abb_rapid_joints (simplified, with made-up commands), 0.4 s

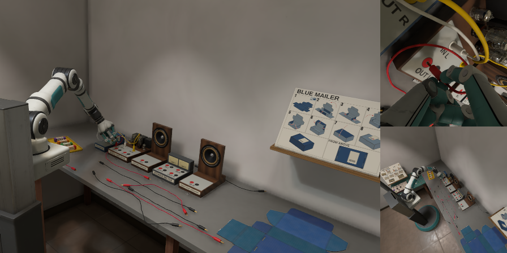R joints -16 60 71 -48 57 152, 743 38 97, 21 -58 -78, -33 -80 50, 22, tips 0 24 110, 7 -4 143, -16 -18 81, -7 6 142, -16 -5 147. Torso joints 704. Base. Camera -771 -934 787, 91 29 -30, 33 -94 9
MoveAbsJ [-16.3,60.0,71.4,-47.8,56.8,152.3], v10, fine, tool0;
g_MoveTo 21.6;
Set_thumb [0.0,23.6,109.7];
Set_index [7.2,-4.4,142.6];
Set_middle [-15.7,-18.4,81.4];
Set_ring [-6.7,5.6,142.5];
Set_little [-15.7,-5.4,146.8];
Set_torso [703.9];
Set_base [0.0,0.0,0.0];

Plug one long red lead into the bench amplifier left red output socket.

MoveAbsJ [-16.1,60.4,71.5,-48.1,56.3,152.7], v20, fine, tool0;
g_MoveTo 19.5;
Set_thumb [0.0,28.3,99.9];
Set_index [-2.4,1.6,135.6];
Set_middle [-12.2,-16.5,92.8];
Set_ring [2.3,-1.7,134.8];
Set_little [-15.4,-5.0,146.6];
